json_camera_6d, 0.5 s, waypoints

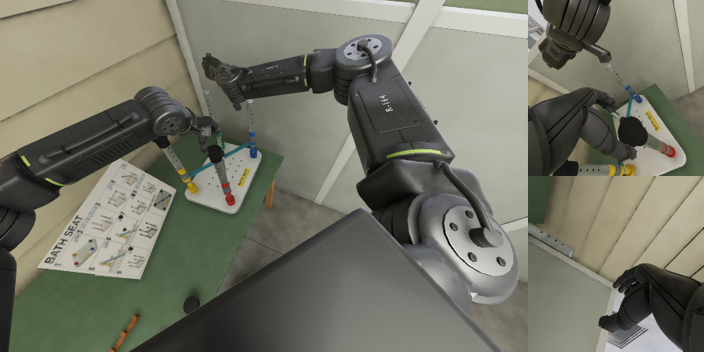R -147 -370 605, 14 -69 71, -98 -17 3, 52, tips 12 7 104, 17 71 106, 3 72 106, -10 72 102, -23 73 92. L -162 -103 537, 3 56 83, -21 81 -54, 69, tips 12 1 104, 20 -80 105, 5 -80 106, -8 -33 55, -18 -33 50. Base. Camera 832, 0 -57 -82
{"right": {"position": [-0.147, -0.370, 0.605], "rotation": [-0.104, 0.701, 0.706, -0.984, -0.174, 0.028], "gripper": 0.052, "thumb": [0.012, 0.007, 0.104], "index": [0.017, 0.071, 0.106], "middle": [0.003, 0.072, 0.106], "ring": [-0.010, 0.072, 0.102], "little": [-0.023, 0.073, 0.092]}, "left": {"position": [-0.162, -0.103, 0.537], "rotation": [0.978, 0.152, -0.144, -0.206, 0.815, -0.542], "gripper": 0.069, "thumb": [0.012, 0.001, 0.104], "index": [0.020, -0.080, 0.105], "middle": [0.005, -0.080, 0.106], "ring": [-0.008, -0.033, 0.055], "little": [-0.018, -0.033, 0.050]}, "base": [0.000, 0.000, 0.000]}

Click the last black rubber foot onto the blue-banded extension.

{"right": {"position": [-0.145, -0.372, 0.606], "rotation": [-0.107, 0.702, 0.704, -0.985, -0.173, 0.024], "gripper": 0.052, "thumb": [0.012, 0.007, 0.104], "index": [0.018, 0.072, 0.106], "middle": [0.003, 0.072, 0.106], "ring": [-0.010, 0.073, 0.102], "little": [-0.023, 0.072, 0.092]}, "left": {"position": [-0.160, -0.104, 0.539], "rotation": [0.978, 0.152, -0.143, -0.206, 0.813, -0.544], "gripper": 0.069, "thumb": [0.012, 0.002, 0.104], "index": [0.020, -0.080, 0.105], "middle": [0.005, -0.080, 0.105], "ring": [-0.008, -0.033, 0.056], "little": [-0.018, -0.033, 0.049]}, "base": [-0.005, 0.011, 0.016]}
